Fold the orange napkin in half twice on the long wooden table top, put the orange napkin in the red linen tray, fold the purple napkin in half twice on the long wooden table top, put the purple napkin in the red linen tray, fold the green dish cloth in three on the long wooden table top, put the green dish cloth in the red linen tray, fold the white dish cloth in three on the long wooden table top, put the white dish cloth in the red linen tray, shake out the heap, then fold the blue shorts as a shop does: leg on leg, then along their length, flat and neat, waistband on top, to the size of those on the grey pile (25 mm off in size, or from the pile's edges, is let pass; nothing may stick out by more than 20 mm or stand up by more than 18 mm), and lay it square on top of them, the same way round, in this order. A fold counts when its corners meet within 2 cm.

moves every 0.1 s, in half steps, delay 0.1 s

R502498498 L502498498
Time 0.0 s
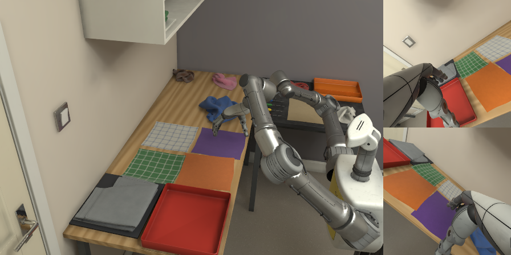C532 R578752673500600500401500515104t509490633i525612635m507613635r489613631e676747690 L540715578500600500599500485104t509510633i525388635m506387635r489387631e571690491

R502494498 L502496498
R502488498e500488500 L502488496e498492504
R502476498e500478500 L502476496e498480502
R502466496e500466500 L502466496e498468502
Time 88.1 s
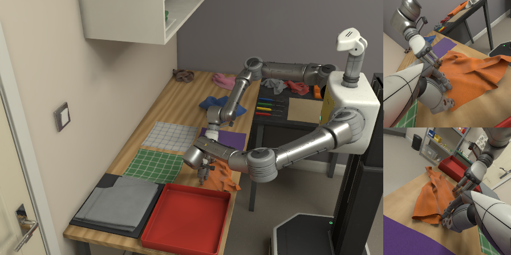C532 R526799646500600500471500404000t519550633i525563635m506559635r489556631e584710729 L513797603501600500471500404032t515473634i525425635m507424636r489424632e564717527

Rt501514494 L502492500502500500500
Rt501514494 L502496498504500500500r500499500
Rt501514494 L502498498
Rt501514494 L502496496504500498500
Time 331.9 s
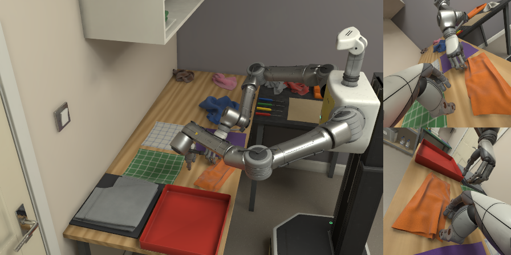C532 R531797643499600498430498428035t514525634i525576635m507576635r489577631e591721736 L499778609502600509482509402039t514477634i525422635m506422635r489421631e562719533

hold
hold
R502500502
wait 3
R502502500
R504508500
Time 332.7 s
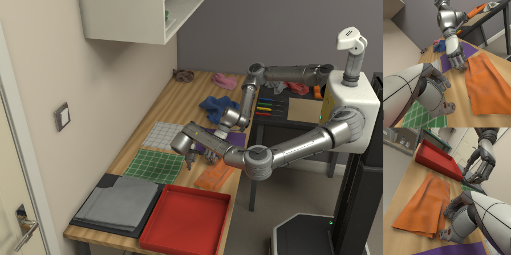C532 R531797643499600498430498428035t514525634i525576635m507576635r489577631e591721736 L499778609502600509482509402039t514477634i525422635m506422635r489421631e562719533

R504510500
R502510500
hold
hold
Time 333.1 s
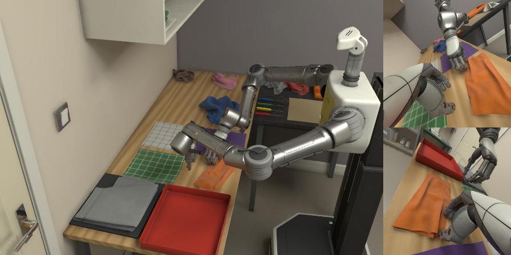C532 R531798643499600498430498428036t514525634i525576635m507576635r489577631e591722736 L499778609502600509482509402039t514477634i525422635m506422635r489421631e562719533

R502508500500500500500
hold
Rt500502500i500499500m500499500r500498500
R504508500t501505500i500496500m500495500r500495500
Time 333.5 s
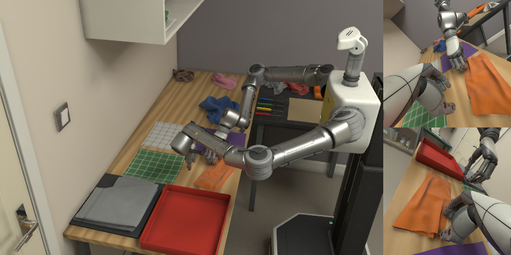C532 R531798643499600499431499428036t514525634i525576635m507576635r489577631e591722736 L499778609502600509482509402039t514477634i525422635m506422635r489421631e562719533

Rr500495500
Rt501505500i500496500m500495500r500495500
Rt501505500i500496500m500495500r500495500
Rt500501500i500496500r500495500
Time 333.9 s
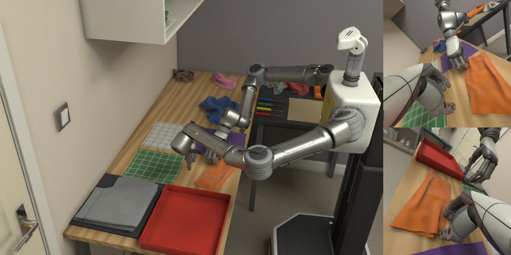C532 R531798643499600499431499428029t515526634i525572635m507571635r489571632e591721736 L499778609502600509482509402039t514477634i525422635m506422635r489421631e562719533

Ri500496500m500495500r500494500
Ri500495500m500495500r500494500
Ri500495500m500495500r500494500
Ri500495500m500495500r500494500
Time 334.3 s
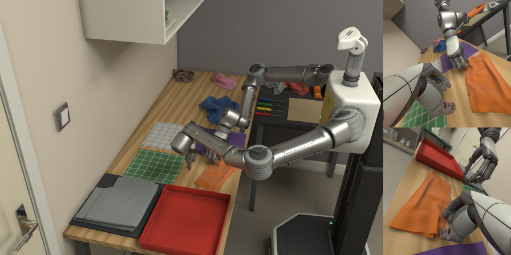C532 R531798643499600499431499428023t515526634i525567635m507565635r489563632e591722736 L499778609502600509482509402039t514477634i525422635m506422635r489421631e562719533

Ri500495500m500495500r500494500
Ri500495500m500495500r500494500
Rt500501500i500494500m500495500r500494500
Ri500494500m500495500r500494500
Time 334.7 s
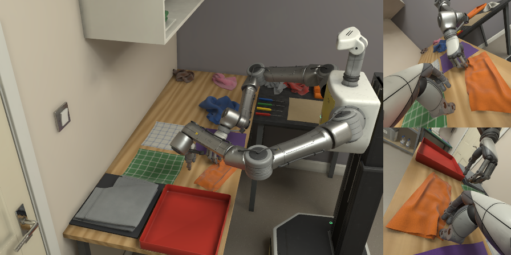C532 R531798643499600499431498428018t514526634i525561636m507558635r489556632e591722736 L499778609502600509482509402039t514477634i525422635m506422635r489421631e562719533

Ri500494500m500495500
Ri500494499m500495500
Rt501506500m500499500
Rt502517497i499493497m500497498
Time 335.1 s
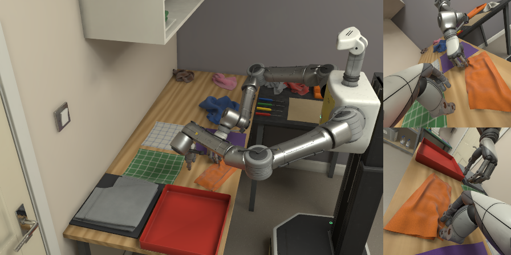C532 R531798643499600499431498428011t514526634i525554636m507552636r489551632e591722736 L499778609502600509482509402039t514477634i525422635m506422635r489421631e562719533

Rt503527493i497489495m499495497
Rt504532489i496486494m499492496
Rt503526490
Rt502523491i496486494m500494497
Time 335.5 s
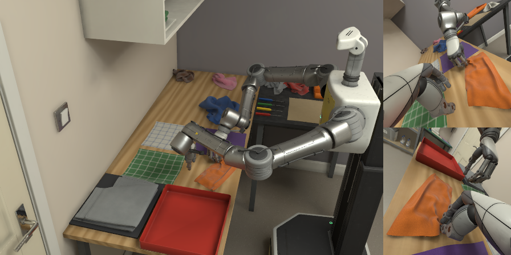C532 R531799643499600499431498428000t518543631i525549634m506548633r489551632e591722736 L499778609502600509482509402039t514477634i525422635m506422635r489421631e562719533

Rt501518493
Rt501519493i495488494
Rt502520492i496485493
Rt502520492
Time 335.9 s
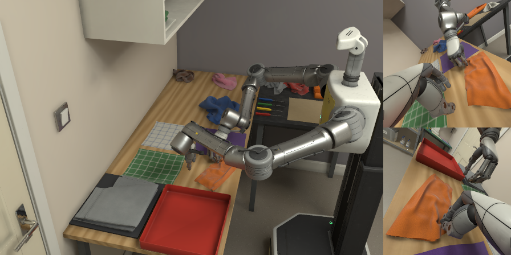C532 R531799643499600499431498428000t518544632i524551635m507548633r489551632e591722736 L499778609502600509482509402039t514477634i525422635m506422635r489421631e562719533

Rt502520491i495485493
Rt502520491
Rt502520491
Rt502520491
Rt502520491
Rt502520491
Rt502520491
Rt502520491
Rt502520491
Rt502520491
Rt502520491
Rt502520491
R502500500t502520491
R504492500t502520491
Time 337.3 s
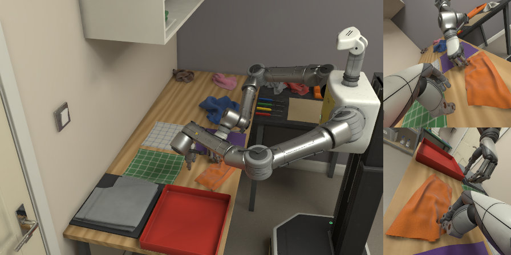C532 R531799643499600499431498428000t518544632i525551635m507548633r489551632e591722736 L499778609502600509482509402039t514477634i525422635m506422635r489421631e562719533

R504480498t502520491
R504470498t502520491
R508466496t502520491
R510466494500498500500t502520491 L504498500
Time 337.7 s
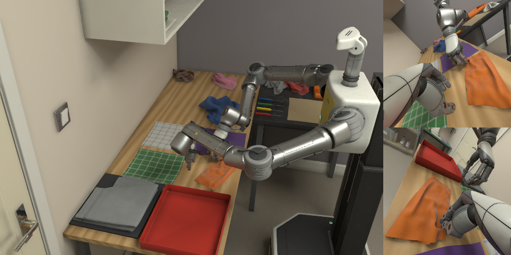C532 R532794643499600499430498428000t518544632i525551635m507548633r489551632e591719737 L499778609502600509482509402039t514477634i525422635m506422635r489421631e562719533

R512466492500496500500t502520491
R516466490498496502500t502520491i495486493m499497498r500503500
R520468488498496502500t502520491i496489494m499499498r500504500
R522470486t504519491e496478500
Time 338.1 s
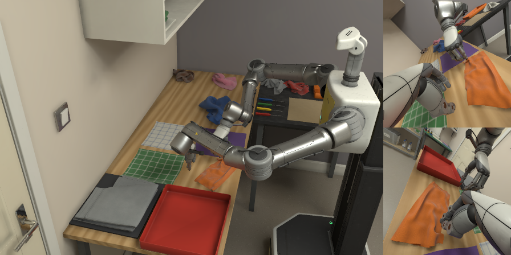C532 R535787641498600498432497426000t518546631i526552635m507549634r489553632e591715738 L499778609502600509482509402039t514477634i525422635m506422635r489421631e562719533

R522474484500496500500t502510495i497493496m499500499
R522478484t500500499i499496498m499502501
R520484486498498500500t498492502i501500500m500504502
R516488490498498500500
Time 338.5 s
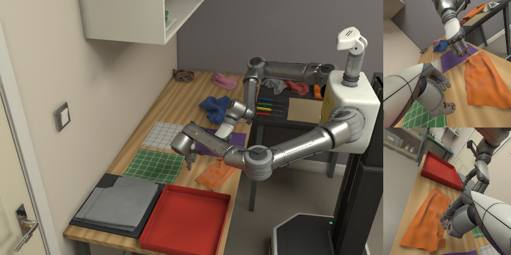C532 R539783637497600497434496425000t518545631i525554635m506551634r489555632e590712738 L499778609502600509482509402039t514477634i525422635m506422635r489421631e562719533

R510492496
R504496498t500502499i499497499m500499499
Rt503514495i497492497m500496498
Rt499496502i500502501m500501501
